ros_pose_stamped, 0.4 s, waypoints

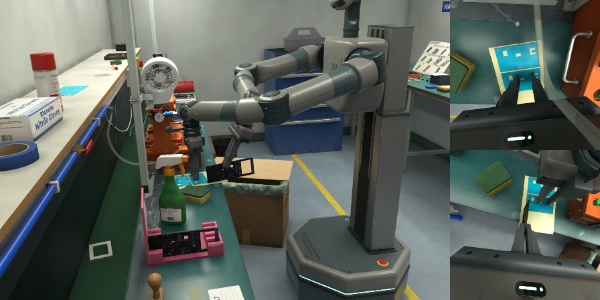R 616 230 69, 41 -2 -91, 14 -99 9, 5. L 736 182 13, 0 0 -100, 17 -99 0, 30. Base. Camera 784 1658 632, -11 -94 -33, -99 13 -3
right_pose: {position: {x: 0.6162, y: 0.2305, z: 0.0694}, orientation: {x: 0.974, y: 0.076, z: 0.210, w: 0.028}}
right_gripper: {position: 0.0051}
left_pose: {position: {x: 0.7359, y: 0.1825, z: 0.0131}, orientation: {x: -0.996, y: -0.086, z: 0.001, w: 0.000}}
left_gripper: {position: 0.0297}
base: {forward: 0.0000, left: 0.0000, turn_left: 0.000}

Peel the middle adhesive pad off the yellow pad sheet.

right_pose: {position: {x: 0.6174, y: 0.2243, z: 0.0694}, orientation: {x: 0.973, y: 0.083, z: 0.209, w: 0.054}}
right_gripper: {position: 0.0000}
left_pose: {position: {x: 0.7339, y: 0.1828, z: 0.0032}, orientation: {x: -0.996, y: -0.089, z: 0.014, w: 0.001}}
base: {forward: -0.0005, left: 0.0005, turn_left: 0.000}
